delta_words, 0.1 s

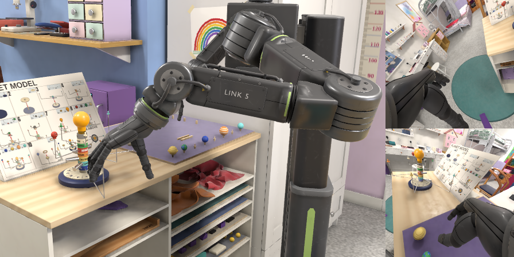R -65 397 1539, 4 90 -44, -100 6 3, 21, tips 13 16 105, 13 63 105, 5 36 62, -8 34 55, -18 33 50. L -123 309 778, 0 100 0, 100 0 3, 81, tips 13 10 103, 18 -89 104, 3 -90 105, -11 -90 102, -24 -88 86. Base. Camera 525, 1 27 96, 100 -2 0

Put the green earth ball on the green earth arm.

R right 29 down 39 near 7 cw 1 tipleft 2 close 1t500500500i500499500m500500500r500500500l500500500 L right 0 B500500500
